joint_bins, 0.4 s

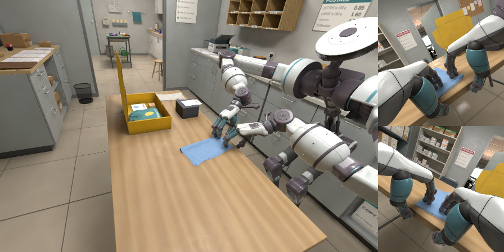R joints -46 121 68 135 25 -53 93, 669 -100 11, 26 23 -94, 93 20 31, 61, tips 21 18 153, 30 99 154, 6 99 155. L joints 100 43 -76 133 20 -75 79, 668 -14 10, 31 -23 -92, -92 19 -35, 52, tips 21 -22 153, 30 -94 154, 6 -95 154. Torso joints 294. Base. Camera 1178 534 525, -37 -77 -52, -92 39 7

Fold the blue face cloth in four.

120 126 129 133 106 125 137 90 128 137 127 128 122 128 128 126 128 124 130 124 132 112 130 133 103 128 127 128 128 130 128 128 130 128 129 128 128 128
